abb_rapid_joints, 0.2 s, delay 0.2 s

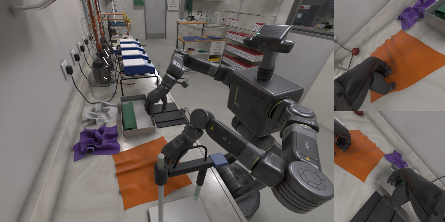R joints 113 31 -89 101 -105 75 -122, 542 -57 93, -1 0 -100, 96 26 -1, 40, tips 15 19 124, 21 74 126, 4 75 125, -12 75 122, -28 77 109. L joints 98 45 -83 111 57 -87 76, 540 180 15, 0 -1 -100, -98 -19 0, 25, tips 15 -27 124, 21 -66 125, 4 -66 125, -13 -67 122, -27 -69 109. Torso joints 207. Base. Camera 675 561 547, -23 -79 -57, -96 26 2
T_ROB_R: MoveAbsJ [113.5,31.3,-89.4,100.9,-105.3,75.3,-122.4], vmax, fine, tool0;
T_ROB_R: g_MoveTo 40.3;
T_ROB_R: Set_thumb [15.1,19.1,124.5];
T_ROB_R: Set_index [20.7,74.0,125.7];
T_ROB_R: Set_middle [3.9,74.8,125.3];
T_ROB_R: Set_ring [-12.3,74.9,121.9];
T_ROB_R: Set_little [-27.7,77.2,109.2];
T_ROB_L: MoveAbsJ [97.9,45.3,-83.2,111.1,56.9,-87.1,75.8], vmax, fine, tool0;
T_ROB_L: g_MoveTo 24.6;
T_ROB_L: Set_thumb [15.1,-26.6,124.4];
T_ROB_L: Set_index [21.1,-66.4,125.2];
T_ROB_L: Set_middle [3.9,-66.1,125.1];
T_ROB_L: Set_ring [-12.7,-67.0,121.9];
T_ROB_L: Set_little [-27.5,-69.2,109.3];
Set_torso [207.5];
Set_base [0.0,0.0,0.0];

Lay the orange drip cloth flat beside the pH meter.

T_ROB_R: MoveAbsJ [113.5,31.2,-89.4,100.8,-105.3,75.3,-122.5], vmax, fine, tool0;
T_ROB_R: g_MoveTo 40.1;
T_ROB_R: Set_thumb [15.1,18.8,124.4];
T_ROB_R: Set_index [20.8,74.3,125.7];
T_ROB_R: Set_middle [3.8,75.3,125.2];
T_ROB_R: Set_ring [-12.3,75.6,121.9];
T_ROB_R: Set_little [-27.7,77.8,109.2];
T_ROB_L: MoveAbsJ [97.2,49.8,-82.3,117.5,57.6,-86.5,74.6], vmax, fine, tool0;
T_ROB_L: g_MoveTo 25.5;
T_ROB_L: Set_thumb [14.2,-25.2,125.1];
T_ROB_L: Set_index [21.1,-66.5,125.2];
T_ROB_L: Set_middle [4.0,-65.9,125.4];
T_ROB_L: Set_ring [-12.6,-67.1,121.8];
T_ROB_L: Set_little [-27.4,-69.3,109.2];
Set_base [-0.1,0.0,0.0];
